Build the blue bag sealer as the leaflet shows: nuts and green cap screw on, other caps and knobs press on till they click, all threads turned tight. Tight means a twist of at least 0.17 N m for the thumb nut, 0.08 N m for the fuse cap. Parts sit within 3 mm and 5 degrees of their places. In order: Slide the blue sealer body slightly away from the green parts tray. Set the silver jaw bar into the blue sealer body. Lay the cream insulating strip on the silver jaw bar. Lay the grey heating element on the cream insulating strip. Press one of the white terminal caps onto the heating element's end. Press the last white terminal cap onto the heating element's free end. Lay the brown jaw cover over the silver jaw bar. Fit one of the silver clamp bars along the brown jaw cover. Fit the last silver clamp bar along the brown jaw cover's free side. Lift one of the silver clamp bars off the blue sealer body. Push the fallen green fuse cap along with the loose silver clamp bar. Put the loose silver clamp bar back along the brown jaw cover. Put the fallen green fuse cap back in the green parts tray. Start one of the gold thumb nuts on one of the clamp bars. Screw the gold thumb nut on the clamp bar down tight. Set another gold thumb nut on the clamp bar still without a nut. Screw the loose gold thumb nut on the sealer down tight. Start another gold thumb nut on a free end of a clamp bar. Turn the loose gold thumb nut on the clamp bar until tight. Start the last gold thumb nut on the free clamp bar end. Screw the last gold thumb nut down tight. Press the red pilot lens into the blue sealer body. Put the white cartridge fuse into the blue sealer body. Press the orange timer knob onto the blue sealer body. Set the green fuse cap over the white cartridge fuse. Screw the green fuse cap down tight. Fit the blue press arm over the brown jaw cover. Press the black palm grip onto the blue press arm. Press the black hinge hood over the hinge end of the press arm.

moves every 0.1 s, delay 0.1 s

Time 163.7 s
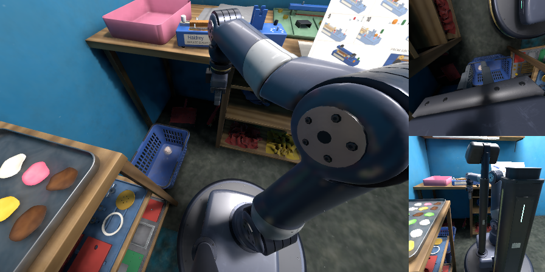C556 R513591351500600500490500401022e537525268 E514556

R500497500500498500500
R500501499
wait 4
R500501498
hold
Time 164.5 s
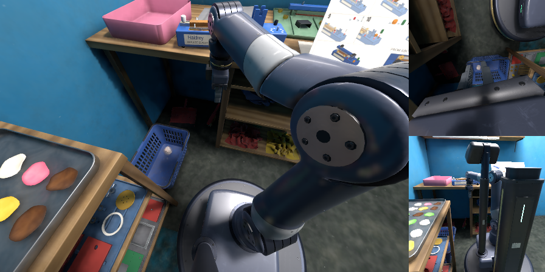C556 R513590352500600500491500400022e537525268 E514556

hold
hold
R501500499
R501496499e498498511
R500491499e498492511
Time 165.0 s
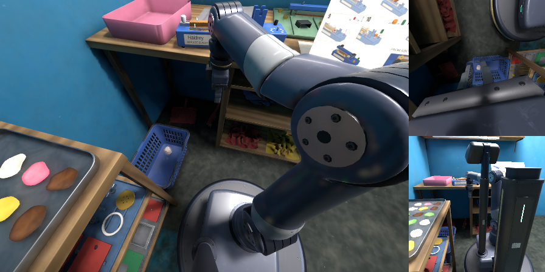C557 R513590351500600500491499400022e537525268 E514556

R500485499e498487511
R500482499e498484512
R500478499e498482511
R500474498e498482511
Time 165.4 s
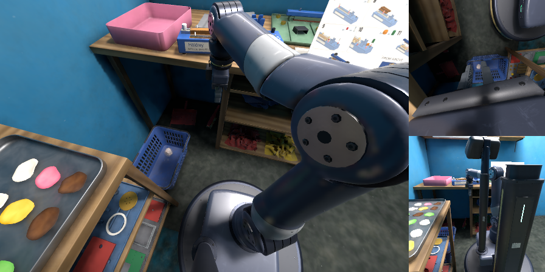C557 R513589351500600500491500400022e537525267 E514556

R500476498e498482511
R500479499e498482512
R500481499e498482513
R500480499e498482512
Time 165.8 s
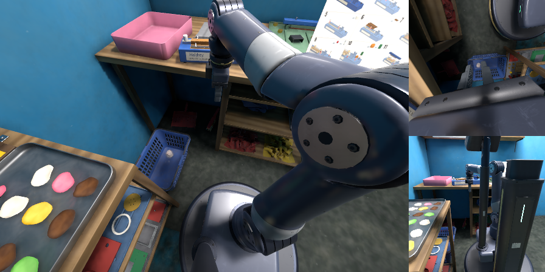C556 R512588351500600500491499400022e537525267 E514556

R500479499e498482512
R500480499e498482512
R501480499e498482513
R501479499e498482513
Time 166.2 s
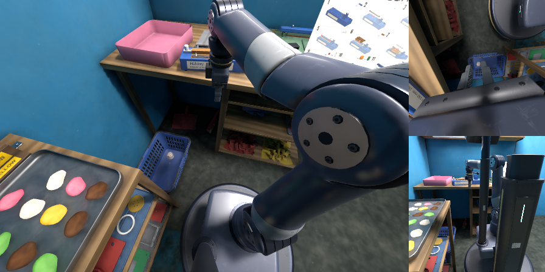C556 R513588351500600500491500400022e537525267 E514556

R500479498e498482513
R500480498e497482513
R500481499e497482513
R500479499e497482513
